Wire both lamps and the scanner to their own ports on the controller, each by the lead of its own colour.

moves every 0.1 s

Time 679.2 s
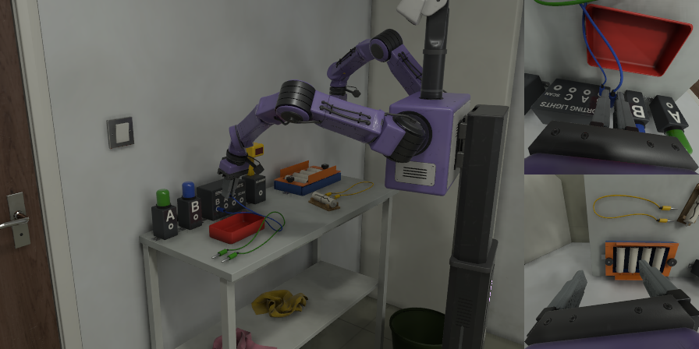C516 R577595765500600500451500413094e607511692 L470628639476595521434500425012e521540561

L500500500
L499501499
L495504496
L491508492
L485513487501499500500
L480517483
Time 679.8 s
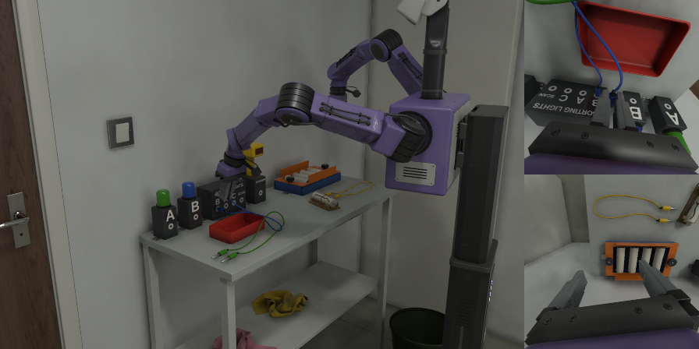C516 R577595765500600500451500413094e607511692 L467630636476595521435500424012e520542560

L478520480
L477520480
L478520480
L479519482e496519494
L483518487
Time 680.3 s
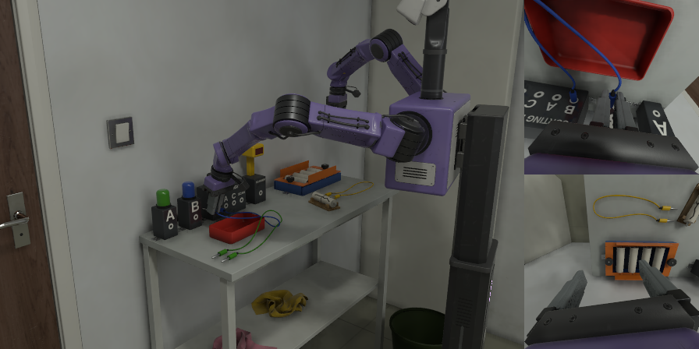C516 R577595765500600500451500413094e607511692 L457639628476595521435501424012e518549558

L487517492
L491515498
L494512502
L496508503
L497503504
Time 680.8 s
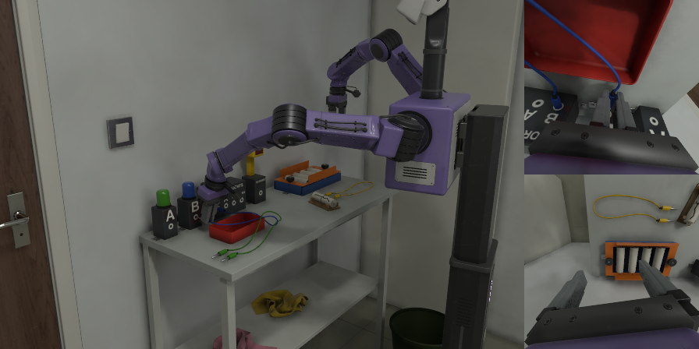C516 R577595765500600500451500413094e607510692 L453645627476595521435500424012e517555560

L496501504
L495500505
L493500506
L490499508
L489500509
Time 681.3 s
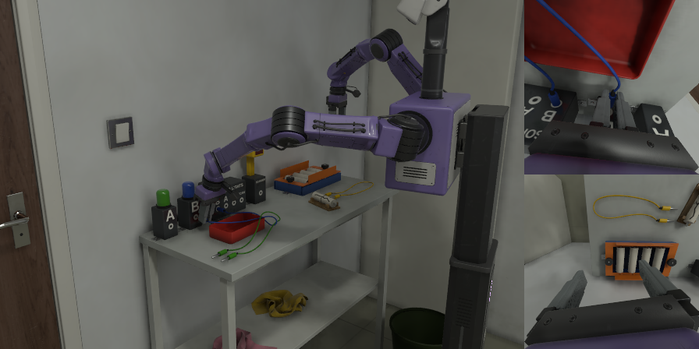C516 R577595765500600500451500413094e607510692 L450645629476595521435500424012e517557563

L489500510
L488500511
L488500511
L487500512
R498502502 L485500514
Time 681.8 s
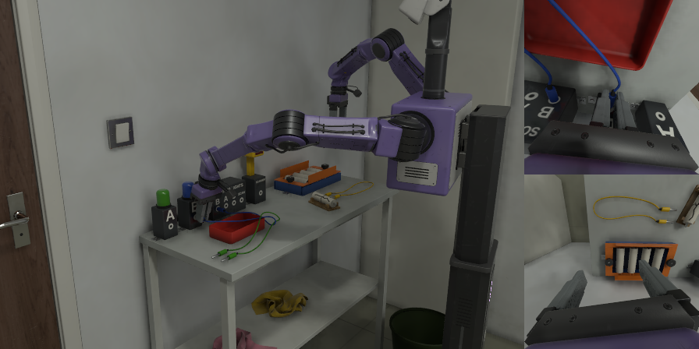C516 R578594764500600500451500413094e607510692 L448645631477595520435500424012e517560569

L486500513
R498502503
hold
hold
hold
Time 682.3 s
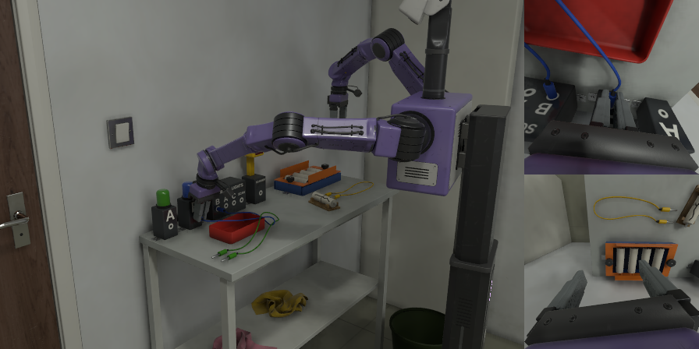C516 R578594765500600500451500413094e607510692 L446645632477595519435500424012e517562571

R497503503 L497500504
L501500500
L503500499
R498501501
hold
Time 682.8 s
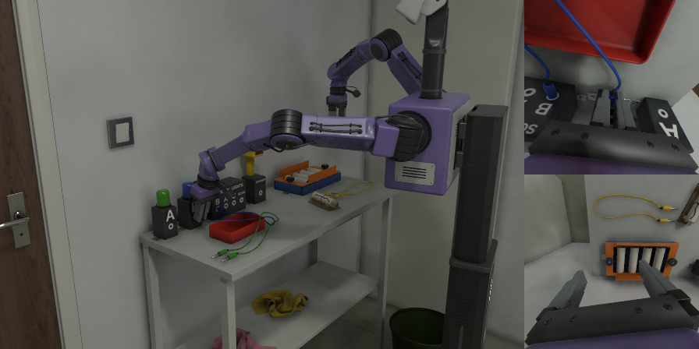C516 R577595766500600500451500413094e607510692 L446646632475595521435500424012e516559568

hold
R500500500 L502500500
L501499500500500500500 B500500500
hold
hold
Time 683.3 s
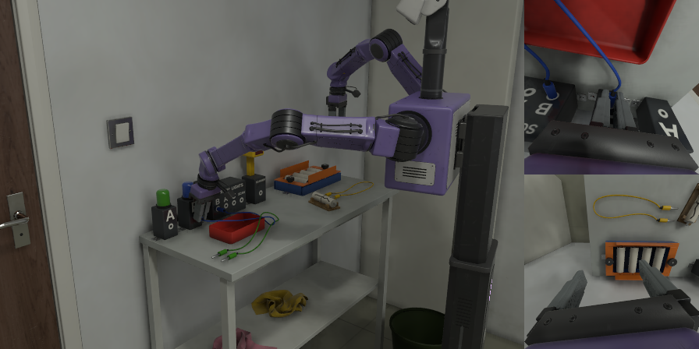C516 R577595765500600500451500413094e607510692 L446646632475595521435500424012e516559568

hold
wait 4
L500499500500500500516
hold
hold
hold
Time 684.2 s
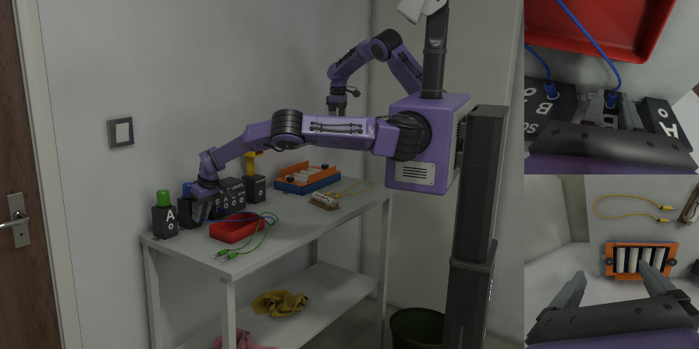C516 R577595766500600500451500413094e607510692 L446645632475595521435500424028e516559568

L500501499
hold
hold
hold
R499505493500496501460 L504491497
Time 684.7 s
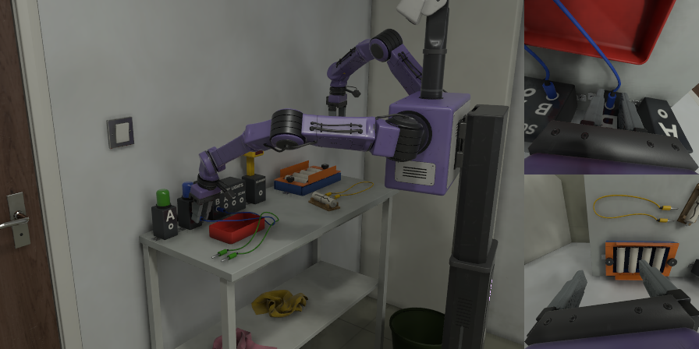C516 R577595765500600500451500413093e607510692 L446646632475595521435500424028e516559568

R497511486501493502460 L509481493
R495519478501487503460 L518468485500498500500
R495523473502483504474 L526461476500495500500
R494525470502479505500 L534461466500491499500e514459453
R494525470502478505500 L537465458500488499500e519462449
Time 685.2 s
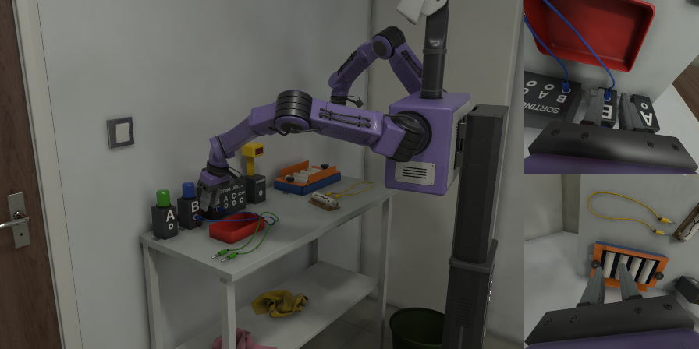C516 R575604755494600502472500404028e607508688 L456631623474594519441500420028e519546556

R493523471501477505500 L536470450500484499500e523468447
R493523472501477505500 L531473444500481499500e526474447
R493522474500477506500 L525475439500479499500e528482447
R494522474500477506500 L521477437499480499500e530490447
R494521475500477506500 L519479438499482499500
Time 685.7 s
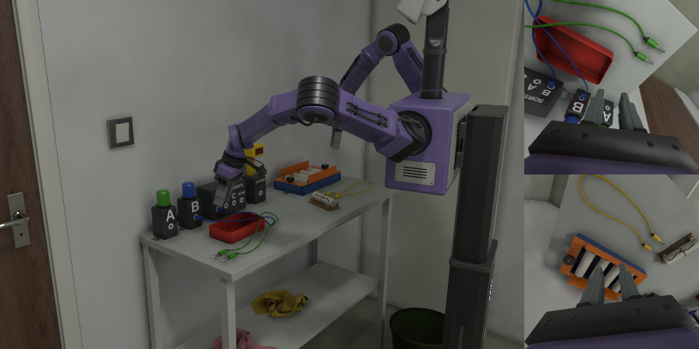C516 R572614743486599499507500400028e611506688 L468620598469594512465501406028e531535532

R495521474499477506500 L517481443499484499500
R495521474499478506500 L513485454499488499500
R494521474498478506500e508501516 L509490468499493499500
R494521474498477505500e506503517 L505495482
R494522474498477505500 L502498492499498500500
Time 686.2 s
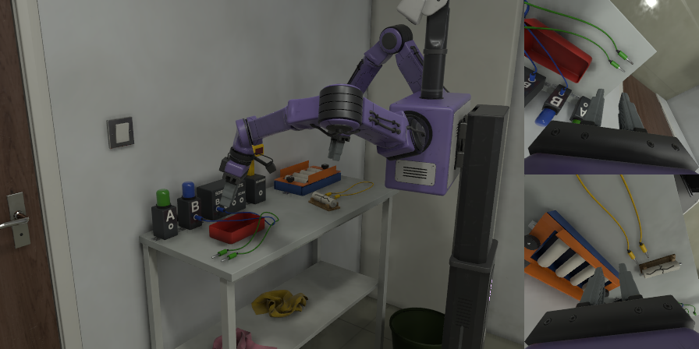C516 R570623732479597491541500409028e615506694 L473615582469595508478501402028e541538516

R494523473497477505500 L500500498499499500500
R494525472497478505500
R495527470497478505500
R495527469497480504500
R495523473497484503500 L500500499
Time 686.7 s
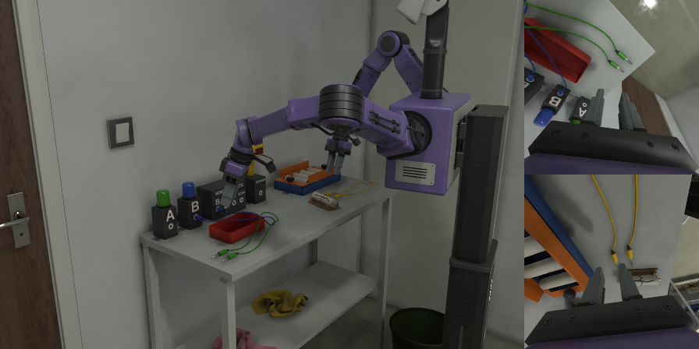C516 R567634720478595480566500425028e616510705 L473615582469595507479500402028e542538516

R496518479498489502500
R498510488499494501500
hold
hold
R500500500
hold
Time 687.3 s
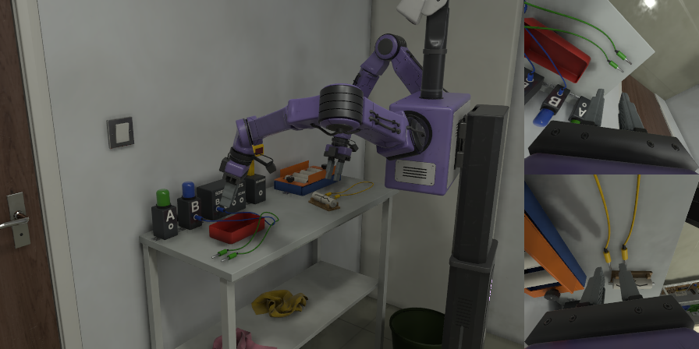C516 R566638715478595476574500432028e615513708 L473615582469595507479500402028e542538516

R499501500
R498507500
R496514500
R494522501
R493526501499501501500e487520513
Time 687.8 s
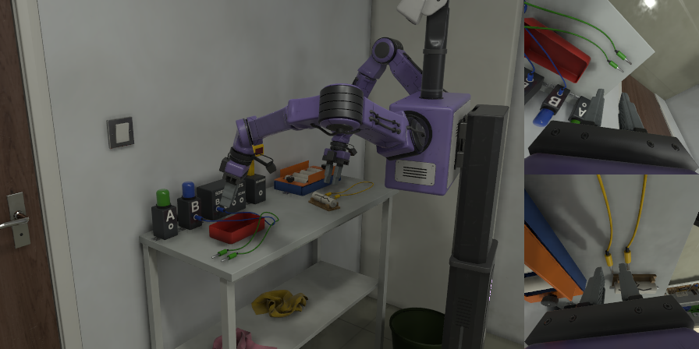C516 R565644715478595476574500432028e613516710 L473615582469595507479500402028e542538516

R495526501e489520513
R497523500e491518511
R499519500e494515510
R500516500e496513508
R501511500e498508505
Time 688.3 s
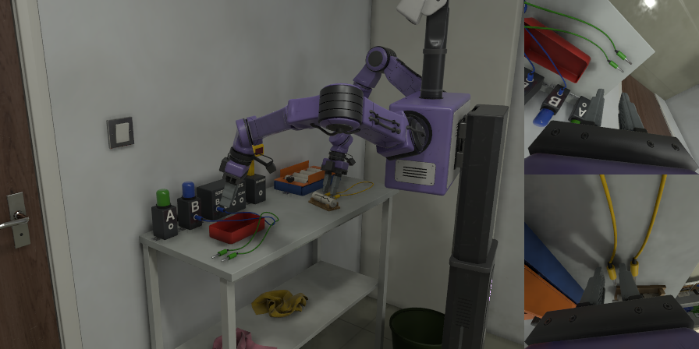C516 R564653715477594476573500432028e609524715 L473615582469595507479500402028e542538516

R500505500e499504502
Re500500501
hold
R500500500501500500472
hold
